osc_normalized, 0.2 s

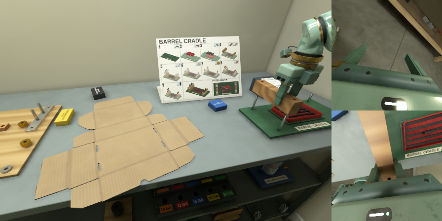R 554 -520 974, 1 0 -100, -3 -100 0, 36. L -113 357 384, -86 -8 -51, -27 91 31, 110. Base. Head -14 34. Camera 225 -22 1233, 80 -20 -56, -25 -97 0

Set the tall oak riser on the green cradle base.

[-0.002, 0.000, -0.008, 0.000, 0.000, 0.000, 1.00, 0.000, 0.000, 0.000, 0.000, 0.000, 0.000, -1.00, 0.000, 0.000, 0.000, 0.000, 0.000]
